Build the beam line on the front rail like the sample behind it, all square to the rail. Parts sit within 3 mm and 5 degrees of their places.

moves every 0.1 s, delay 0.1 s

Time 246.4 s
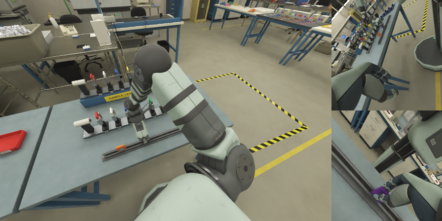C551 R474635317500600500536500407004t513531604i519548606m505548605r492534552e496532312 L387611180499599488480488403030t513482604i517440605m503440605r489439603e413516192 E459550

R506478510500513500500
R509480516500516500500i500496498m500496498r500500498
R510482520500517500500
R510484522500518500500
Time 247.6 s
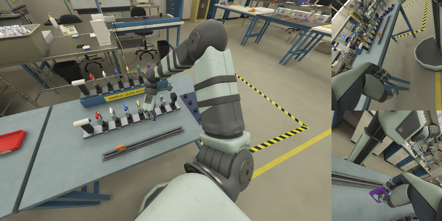C551 R484614342500600500465500406004t512531604i520547605m505548605r492536547e531526325 L387610180499599488480488403030t513482604i517440605m503440605r489439603e413516192 E459550

R511488523501517500500
R511488523501518500500
R510488523500518500500
R510488524500518500500
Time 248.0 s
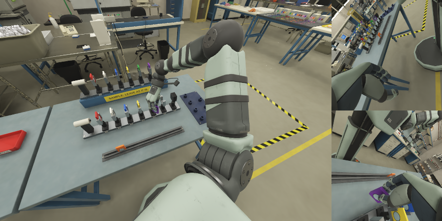C551 R488609352500600500441500419004t512531604i520547605m505548605r492536547e540526326 L387610180499599488480488403030t513482604i517440605m503440605r489439603e413516192 E459550

R511488523500517500500
R511489523501517500500
R510489523501518500500
R510489523500518500500
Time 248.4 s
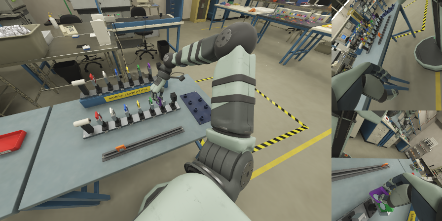C551 R492604362500600500422500437004t512531604i520547605m505548605r492536547e547527326 L387610180499599487480488403030t513482604i517440605m503440605r489439603e413516192 E459550

R511491523500518500500
R510494522500516500500
R508498518501513500500t502508497
R505502510501508500500
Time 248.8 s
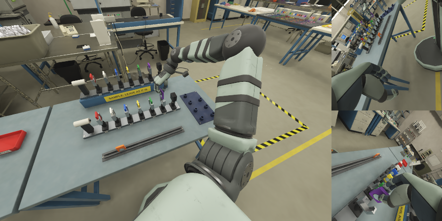C551 R496601372500600500409500459004t512531604i520547605m505548605r492536547e552529327 L387610180499599488480488403030t513482604i517440605m503440605r489439603e413516192 E459550

R502505502500503500500
R501505499
R500504499
hold
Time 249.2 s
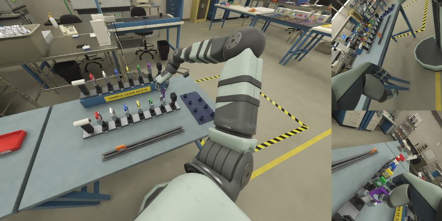C551 R497603374500600500407500463004t513531604i520547605m505548605r492536547e552530327 L387610180499599487480488403030t513482604i517440605m503440605r489439603e413516192 E459550

hold
R501500499
hold
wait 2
R500502499499498500500
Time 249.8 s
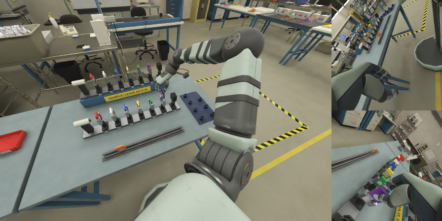C551 R497604374500600500407500463004t513531604i520547605m505548605r492536547e552530328 L387610180499599487480488403030t513482604i517440605m503440605r489439603e413516192 E459550

R500504499498496500500
R500505500499496500500t500508498i499495498m500497499
R501506500
R501507499
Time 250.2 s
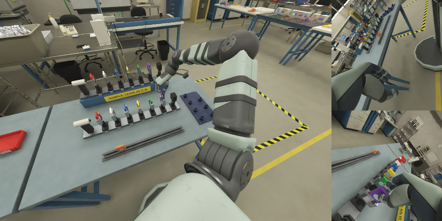C551 R496606374500600499409499459004t513531604i520547605m505548605r492536547e551532329 L387610180499599487480487403030t513482604i517440605m503440605r489439603e413516192 E459550

R501507498
R501504499
R501502499499500500500
hold
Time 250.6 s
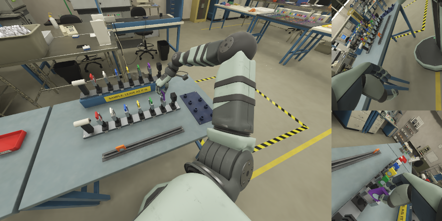C551 R496608374500600498409499459004t512531604i520547605m505548605r492536547e550533330 L387610180499599488480488403030t513482604i517440605m503440605r489439603e413516192 E459550

hold
hold
R501494499
R501487499
R501489500
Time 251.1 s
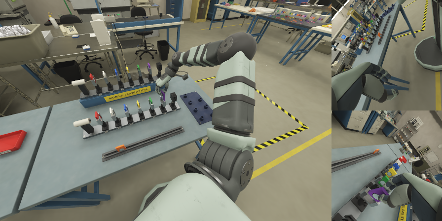C551 R496607374500600498409499459004t512531604i520547605m505548605r492536547e551532329 L387610180499599487480488403030t513482604i517440605m503440605r489439603e413516192 E459550

R501494499
hold
Rt502508498i499496499m500496498
hold
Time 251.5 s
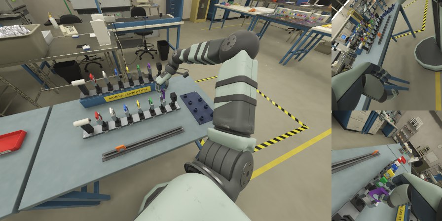C551 R496604374500600498409499459004t512531604i520547605m505548605r492536547e551531329 L387610180499599487480488403030t513482604i517440605m503440605r489439603e413516192 E459550

hold
hold
R500501499503502501500
R500503498505505501500
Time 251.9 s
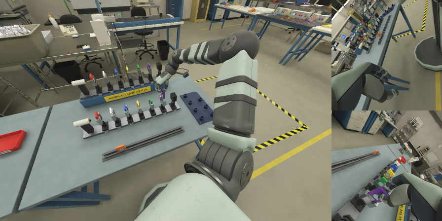C551 R496605374500600498409499459004t513531605i520547605m506548605r492536547e551531329 L387610180499599487480488403030t513482604i517440605m503440605r489439603e413516192 E459550

R501503498505505500500
R501503498503503500500
R501506499
R501507499
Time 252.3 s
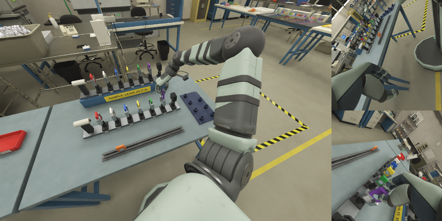C551 R496606374499600504407501464004t513531605i520547605m506548605r492536547e551529327 L387610180499599488480488403030t513482604i517440605m503440605r489439603e413516193 E459550

R501505500
hold
R500500499
hold
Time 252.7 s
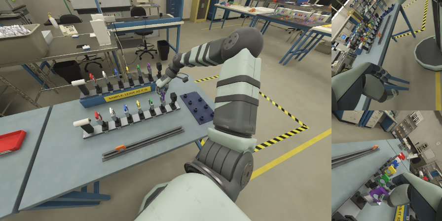C551 R496608374499600504407501464004t513531605i520547605m506548605r492536547e551530327 L387610180499599487480487403030t513482604i517440605m503440605r489439603e413516192 E459550

hold
hold
R501508499498502500500
R501515499497504499500
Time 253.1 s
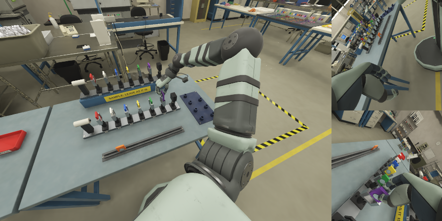C551 R496609374499600504406501465004t513531605i520547605m506548605r492536547e551530328 L387610180499599487480488403030t513482604i517440605m503440605r489439603e413516192 E459550

R501516499
R501511499t501506498i499496498m499497498
R501506499t500502500i500499500m500499500
R501502499t500499500i500501500m500501500
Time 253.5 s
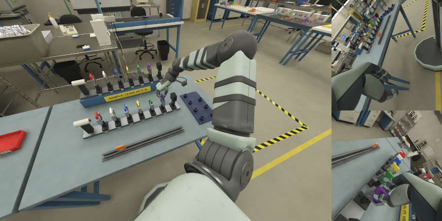C551 R496615373500600501405501468005t513530605i520547605m505548605r492536547e550533330 L387610180499599487480487403030t513482604i517440605m503440605r489439603e413516192 E459550

hold
R501500499t500499500i500501500m500501500
Ri500501500m500501500
Rt500497500i500503500m500503500
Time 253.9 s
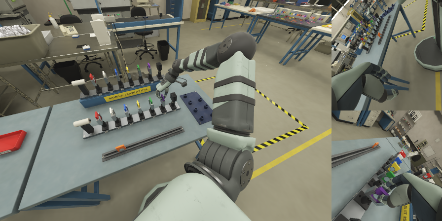C551 R496615373500600501405501468008t513529605i520549605m506549605r492536547e550533330 L387610180499599487480488403030t513482604i517440605m503440605r489439603e413516192 E459550

Rt500494500i500507500m500506500r500499502
Rt500494500m500506500r500499504
Rr500499504
Ri500502500r500499505
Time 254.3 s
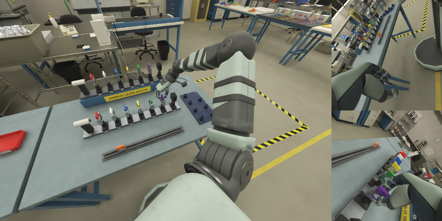C551 R496616373500600501405501468020t512523605i520555605m506555605r492535550e550533330 L387610180499599487480488403030t513482604i517440605m503440605r489439603e413516192 E459550

Rr500499504
R501495499r500499504
R501487500
R502479498t500498499i500502500m500502500
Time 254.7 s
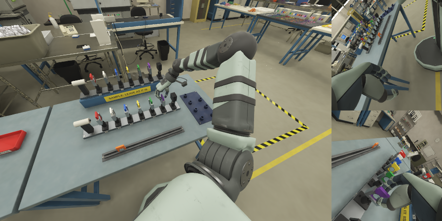C551 R496613373500600501405501468021t512523605i520556605m506556605r492533555e551532329 L387610180499599487480488403030t513482604i517440605m503440605r489439603e413516192 E459550

R504473495t500494499i500506500m500506500e510489490
R511471486t500491500i500509500m500509500
R521472475t500489500i500511500m499511500
R526478470t500489500i500511500m499511500
